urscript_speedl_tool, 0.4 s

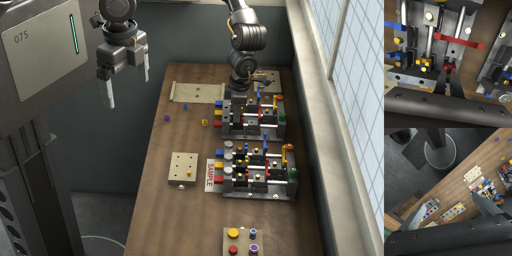R -143 559 824, 0 100 0, 53 0 85, 110. L 145 891 1152, -1 100 1, -8 1 -100, 11. Base. Camera 964, 0 63 78, 100 0 0

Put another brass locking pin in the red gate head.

speedl(in_tool([0.000, 0.000, 0.000, 0.00, 0.00, 0.00]), a=5) # right
rq_move(0) # right
speedl(in_tool([0.001, 0.000, 0.012, 0.00, 0.00, 0.00]), a=5) # left
rq_move(255) # left
set_base([0.000, 0.000, 0.000])
